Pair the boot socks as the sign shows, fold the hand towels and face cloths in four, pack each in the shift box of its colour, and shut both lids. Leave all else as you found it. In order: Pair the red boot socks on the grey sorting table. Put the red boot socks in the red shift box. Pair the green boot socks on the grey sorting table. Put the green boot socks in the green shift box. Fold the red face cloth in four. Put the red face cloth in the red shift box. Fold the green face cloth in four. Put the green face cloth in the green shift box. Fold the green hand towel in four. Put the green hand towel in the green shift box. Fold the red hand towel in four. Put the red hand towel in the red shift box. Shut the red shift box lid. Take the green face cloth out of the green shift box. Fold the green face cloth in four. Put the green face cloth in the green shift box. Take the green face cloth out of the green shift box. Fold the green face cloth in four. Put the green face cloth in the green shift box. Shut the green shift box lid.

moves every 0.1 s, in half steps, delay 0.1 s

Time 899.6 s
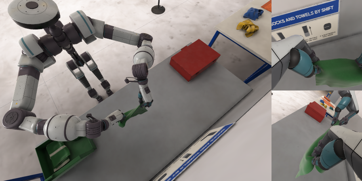C565 R452728305508599506580490559000t522544653i531563655m507562654e317674292 L493712324474594478435500576000t519453654i530437655m506438654e501705463

Rt499477500i499529500m499529501
Rt500472500i499529499m500533500
Rm500524499
Rt500491500i500510499m500510499
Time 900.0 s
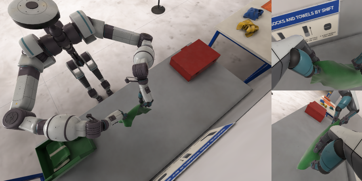C565 R452728305508600506580490559054t522520653i530593655m506596655e317674292 L493712324474594478435500576000t519453654i530437655m506438654e501705463

Rm500501500
hold
hold
hold
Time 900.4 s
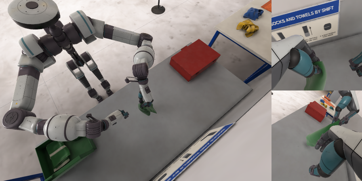C565 R452728305508600506580490559059t521518653i530597655m506598654e317674292 L493712324474594478435500576000t519453654i530437655m506438654e501705463

hold
hold
hold
hold
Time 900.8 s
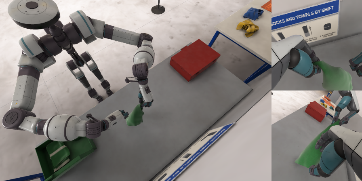C565 R452728305508600506580490559059t521518653i530597655m506598655e317674292 L493712324474594478435500576000t519453654i530437655m506438654e501705463

hold
hold
hold
hold
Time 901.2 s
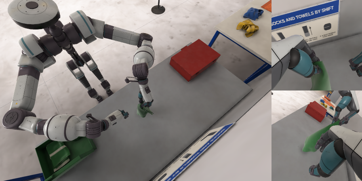C565 R452728305508600506580490559059t521518653i530597655m506598655e317674292 L493712324474594478435500576000t519453654i530437655m506438654e501705463

hold
hold
R493504495502506502500 L498494498502498498500
R487508492501514504500 L499488494504496499500
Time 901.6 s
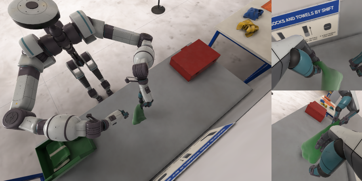C565 R452728305508600506580490559059t521518653i530597655m506598655e317674292 L493712324474594478435500576000t519453654i530437655m506438654e501705463

R481510487503522504500 L497480490506494497500
R478512485506528503500 L496478487509492495500
R476512485506530503500 L494476487511492493500
R478512485506530503500e464484497 L494478487511492495500
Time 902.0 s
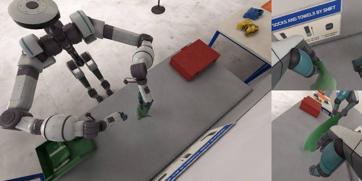C565 R447731302505600508591492541059t521518653i530597655m506597655e310672291 L493708322478596482431497572000t519453654i530437655m506439654e501702456

R478510485505530505500e468480498 L496476487511490495500
R479510487505530505500e468482500 L497480490511490495500
R479510489506530503500e470484500 L495482489511490493500
R479510489506528503500e472482500 L495482489511492493500
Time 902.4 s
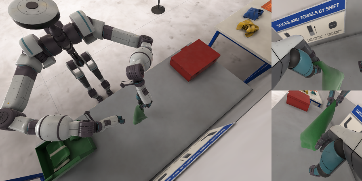C565 R443733299504599511598493519059t521518653i530597655m506597655e303668291 L492703320482598488426495567000t519453654i530437655m506439654e501697448

R479514487506528503500 L495486489511492495500
R481512489506528503500 L493484489509492495500
R481510489508530501500 L495486489506492497500
R479510489510530499500 L495488491506492499500
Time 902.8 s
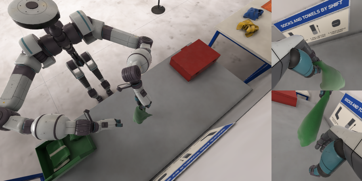C565 R439735297505599515600495500059t521518653i530597655m506597655e297666291 L491700318486599493422493562000t519453654i530437655m506439654e500693440

R479512491510528497500 L495488491506492499500
R479512489510528497500e471492502 L495486491506492497500
R481512489510528497500e473490503 L495488489506492499500
R481512491510528497500 L495490491506492499500
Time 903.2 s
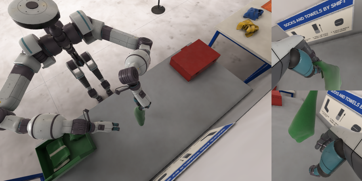C565 R435738295510597521597495478059t521518653i530597655m506597655e291664292 L490698316487599497418491557000t519453654i530437655m506439654e499691435

R481512493510528497500 L495490491506492499500
R481510493510528497500 L495492491506492499500
R481510491510528497500 L495492491506492499500e495478479
R481512493510528497500 L495492491506492499500e498468484
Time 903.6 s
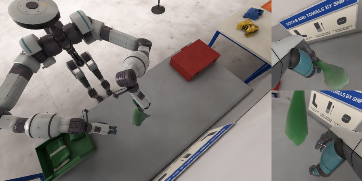C565 R431740293517595526591495458059t521518653i530597655m506597655e285665293 L490696315487599500415489552000t519453654i530437655m506439654e497687430

R481514493510528497500 L495492493506492499500e498468486
R480514495510528499500 L495494493506492499500e498472486
R484510496510526499500 L495494493504494499500e498472488
R486510496508522499500 L497496496504494501500e499474492
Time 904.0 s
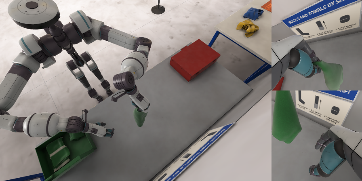C565 R428742292524593529580498440059t521518653i530597655m506597655e280667293 L488695313488599504412487546000t519453654i530437655m506439654e497681427

R490506497506516499500 L498498498504494501500e501474496
R494506499504510499500 L498500498e501480496
R498502500 Le500488500
R498500500500502500500
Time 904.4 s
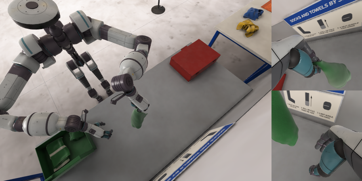C565 R426744292529591531573500431059t521518653i530597655m506597655e278669294 L488695313488599506411486543000t519453654i530437655m506439654e497677426

R500498500
hold
hold
hold
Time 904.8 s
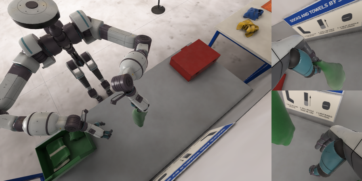C565 R426744292529591530572500431059t521518653i530597655m506597655e278668294 L488695313488599506411486543000t519453654i530437655m506439654e497677426

hold
hold
hold
hold
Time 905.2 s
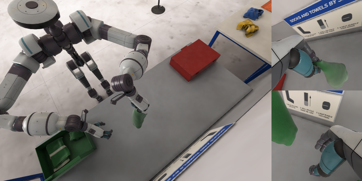C565 R426744292529591530572500431059t521518653i530597655m506597655e278668294 L488695313488599506411486543000t519453654i530437655m506439654e497677426

hold
hold
hold
hold
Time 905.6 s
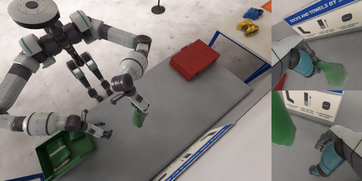C565 R426744292529591530572500431059t521518653i530597655m506597655e278668294 L488695313488599506411486543000t519453654i530437655m506439654e497677426

hold
hold
hold
hold
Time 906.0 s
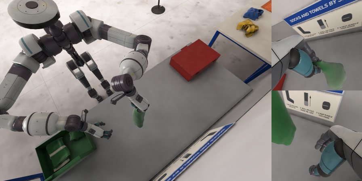C565 R426744292529591530572500431059t521518653i530597655m506597655e278668294 L488695313488599506411486543000t519453654i530437655m506439654e497677426

hold
hold
hold
hold
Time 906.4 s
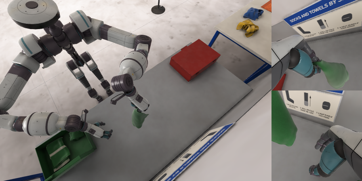C565 R426744292529591530572500431059t521518653i530597655m506597655e278668294 L488695313488599506411486543000t519453654i530437655m506439654e497677426

hold
hold
hold
hold
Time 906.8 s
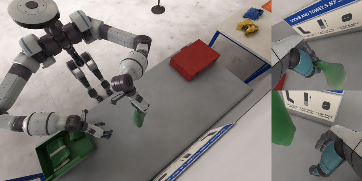C565 R426744292529591530572500431059t521518653i530597655m506597655e278668294 L488695313488599506411486543000t519453654i530437655m506439654e497677426

hold
hold
hold
hold
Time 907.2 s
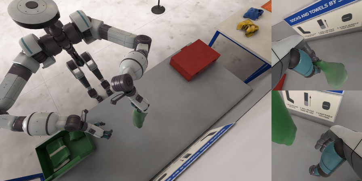C565 R426744292529591530572500431059t521518653i530597655m506597655e278668294 L488695313488599506411486543000t519453654i530437655m506439654e497677426

hold
hold
hold
hold
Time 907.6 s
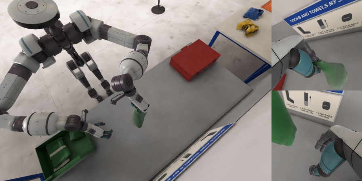C565 R426744292529591530572500431059t521518653i530597655m506597655e278668294 L488695313488599506411486543000t519453654i530437655m506439654e497677426

hold
hold
hold
hold
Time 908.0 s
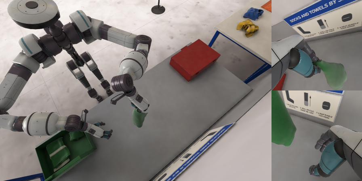C565 R426744292529591530572500431059t521518653i530597655m506597655e278668294 L488695313488599506411486543000t519453654i530437655m506439654e497677426

hold
hold
hold
hold
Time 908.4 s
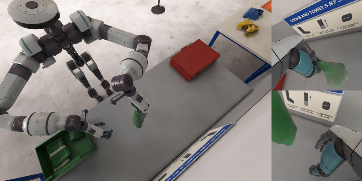C565 R426744292529591530572500431059t521518653i530597655m506597655e278668294 L488695313488599506411486543000t519453654i530437655m506439654e497677426

hold
hold
hold
hold
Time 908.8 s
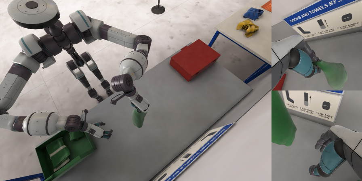C565 R426744292529591530572500431059t521518653i530597655m506597655e278668294 L488695313488599506411486543000t519453654i530437655m506439654e497677426

hold
L500498500500506500500
L498498498500512500500
L498500498500518500500
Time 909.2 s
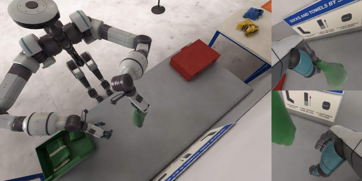C565 R426744292529591530572500431059t521518653i530597655m506597655e278668294 L488694312488599506412486546000t519453654i530437655m506439654e497677427

L498500500498524500500
L500500500498526500500
L498500500498526500500
L498500500498526500500
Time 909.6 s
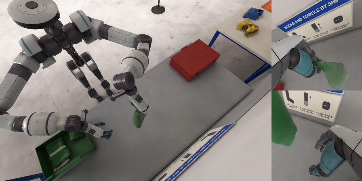C565 R426744292529591530572500431059t521518653i530597655m506597655e278668294 L488694312490599507421487561000t519453654i530437655m506439654e498678430

L498500500498526498500
L498500500498526498500
L498500500498526500500
L498500500498526500500
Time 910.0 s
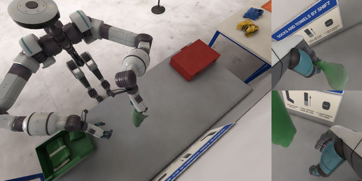C565 R426744292529591530572500431059t521518653i530597655m506597655e278668294 L487694312493599508435489575000t519453654i530437655m506439654e499679433

L498500498498526500500e506498513
L498500500500526500500
L500498500500526500500
L498498500498526500500
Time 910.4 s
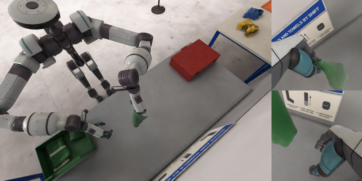C565 R426744292529591530572500431059t521518653i530597655m506597655e278669294 L487694312495599509450490586000t519453654i530437655m506439654e500679435

L498500500498526500500
L498502500498526500500
L498500500498526500500
L498500500500526502500
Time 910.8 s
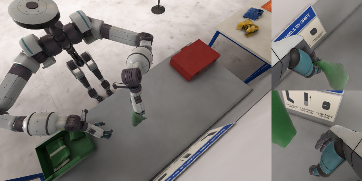C565 R426744292529591530572500431059t521518653i530597655m506597655e278669294 L486694312498600508470492595000t519453654i530437655m506439654e501680437

L500500500498528502500
L500500500498528502500
L498502500498526500500
L498500500498526500500
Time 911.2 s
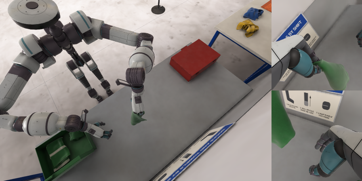C565 R426744292529591530572500431059t521518653i530597655m506597655e278669294 L486694312499600507488492599000t519453654i530437655m506439654e501682437

L498500500500526502500
L498498500500526502500
L498500500498526502500e500498500
L500502500498526502500
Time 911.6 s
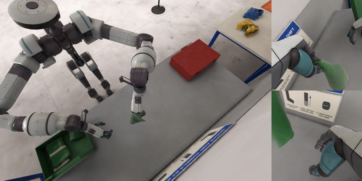C565 R426744292529591530572500431059t521518653i530597655m506597655e278669294 L486694312500600507507493600000t519453654i530437655m506439654e501682437

L500500502500526500500
L498500502500526500500
L496500499498526502500
L498500500498526502500
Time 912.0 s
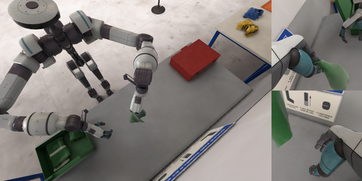C565 R426744292529591530572500431059t521518653i530597655m506597655e278669294 L485694312501600505529495596000t519453654i530437655m506439654e500683436

L498500500500526500500
L498500500500526500500
L498500500500526502500
L500500500500524502500
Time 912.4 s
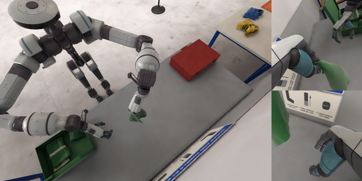C565 R426744292529591530572500431059t521518653i530597655m506597655e278669294 L485694312502600504545496589000t519453654i530437655m506439654e499684433

L500500500498520500500
L498500500498516500500
L498500500500510500500
L500498500502506500500
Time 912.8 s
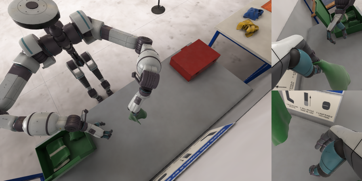C565 R426744292529591530572500431059t521518653i530597655m506597655e278669294 L485694312502600502557497582000t519453654i530437655m506439654e498685431

hold
L500500500
hold
hold
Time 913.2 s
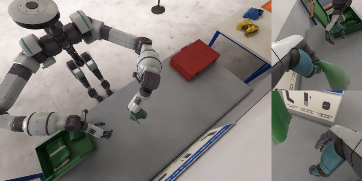C565 R426744292529591530572500431059t521518653i530597655m506597655e278669294 L485694312502600503558496581000t519453654i530437655m506439654e498684431

hold
hold
hold
hold
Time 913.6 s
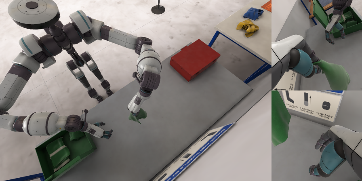C565 R426744292529591530572500431059t521518653i530597655m506597655e278669294 L485694312502600503558496581000t519453654i530437655m506439654e498684431

hold
hold
hold
hold
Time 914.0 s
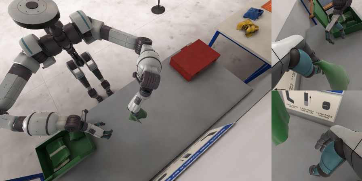C565 R426744292529591530572500431059t521518653i530597655m506597655e278669294 L485694312502600503558496581000t519453654i530437655m506439654e498684431

hold
hold
hold
hold
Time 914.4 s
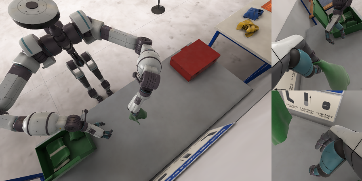C565 R426744292529591530572500431059t521518653i530597655m506597655e278669294 L485694312502600503558496581000t519453654i530437655m506439654e498684431

hold
R509498507502498498500 L503500506500504500500
R520494515504496497500 L506500513500508500500
R533490523507494495500 L512500520500510500500
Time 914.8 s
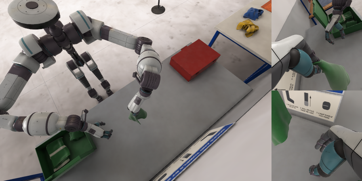C565 R427743293529590531573500432059t521518653i530597655m506597655e279669294 L485694313502600503559496580000t519453654i530437655m506439654e498684431

R541488528509492493500e531496494 L515500524500514500500
R543488528511490491500e531496494 L515500526500516500500
R543486526511490491500e529500496 L515500526500516500500
R541486526511490491500e531504496 L513500524500516500500
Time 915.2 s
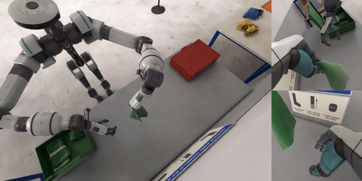C565 R437740299531586541578501437059t521518653i530597655m506597655e286669292 L489695318503600502568497573000t519453654i530437655m506439654e499685434

R541486528511492491500 L513500526500514500500
R541490528511492491500 L512504528502514500500
R545486526509490491500 L514498528502516500500
R545486526509490491500 L514500528500518500500e504494513
